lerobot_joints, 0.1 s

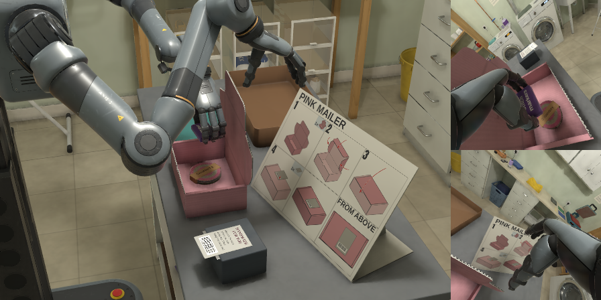R joints 34 42 -21 123 34 -100 45, 571 -191 373, -1 -1 -100, 100 0 -1, 96, tips 17 -13 122, 29 106 123, 6 107 125, -18 107 121. L joints 50 50 -75 119 61 -44 -2, 436 -25 156, 0 -1 -100, -16 99 -1, 70, tips 16 -5 123, 28 -91 124, 6 -92 124, -16 -87 121. Torso joints 781. Base. Camera 176 -1414 1044, 19 81 -56, 97 -23 -1
{"right_j1.pos": 33.5, "right_j2.pos": 42.2, "right_j3.pos": -20.8, "right_j4.pos": 122.8, "right_j5.pos": 34.2, "right_j6.pos": -100.4, "right_j7.pos": 44.8, "right_grip.pos": 100, "right_thumb_x.pos": 16.8, "right_thumb_y.pos": -12.7, "right_thumb_z.pos": 121.9, "right_index_x.pos": 29.1, "right_index_y.pos": 106.0, "right_index_z.pos": 123.5, "right_middle_x.pos": 5.6, "right_middle_y.pos": 107.0, "right_middle_z.pos": 124.6, "right_ring_x.pos": -18.0, "right_ring_y.pos": 106.8, "right_ring_z.pos": 121.1, "left_j1.pos": 49.6, "left_j2.pos": 49.9, "left_j3.pos": -74.6, "left_j4.pos": 119.2, "left_j5.pos": 61.2, "left_j6.pos": -44.2, "left_j7.pos": -1.9, "left_grip.pos": 73, "left_thumb_x.pos": 16.4, "left_thumb_y.pos": -4.7, "left_thumb_z.pos": 123.2, "left_index_x.pos": 27.6, "left_index_y.pos": -90.8, "left_index_z.pos": 124.5, "left_middle_x.pos": 5.6, "left_middle_y.pos": -91.9, "left_middle_z.pos": 124.2, "left_ring_x.pos": -16.2, "left_ring_y.pos": -87.3, "left_ring_z.pos": 121.2, "t1.pos": 780.8, "forward.pos": 0.0, "left.pos": 0.0, "turn_left.pos": 0.0}

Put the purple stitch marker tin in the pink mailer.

{"right_j1.pos": 33.5, "right_j2.pos": 42.2, "right_j3.pos": -20.9, "right_j4.pos": 122.8, "right_j5.pos": 34.1, "right_j6.pos": -100.5, "right_j7.pos": 44.8, "right_grip.pos": 100, "right_thumb_x.pos": 16.8, "right_thumb_y.pos": -12.7, "right_thumb_z.pos": 121.9, "right_index_x.pos": 29.1, "right_index_y.pos": 105.9, "right_index_z.pos": 123.5, "right_middle_x.pos": 5.6, "right_middle_y.pos": 107.0, "right_middle_z.pos": 124.6, "right_ring_x.pos": -18.0, "right_ring_y.pos": 106.8, "right_ring_z.pos": 121.1, "left_j1.pos": 49.2, "left_j2.pos": 49.7, "left_j3.pos": -74.8, "left_j4.pos": 118.9, "left_j5.pos": 60.9, "left_j6.pos": -44.0, "left_j7.pos": -2.0, "left_grip.pos": 57, "left_thumb_x.pos": 18.8, "left_thumb_y.pos": -20.7, "left_thumb_z.pos": 122.9, "left_index_x.pos": 26.7, "left_index_y.pos": -79.6, "left_index_z.pos": 124.6, "left_middle_x.pos": 5.6, "left_middle_y.pos": -88.5, "left_middle_z.pos": 124.2, "left_ring_x.pos": -16.3, "left_ring_y.pos": -86.0, "left_ring_z.pos": 121.2, "t1.pos": 780.7, "forward.pos": 0.0, "left.pos": 0.0, "turn_left.pos": 0.0}
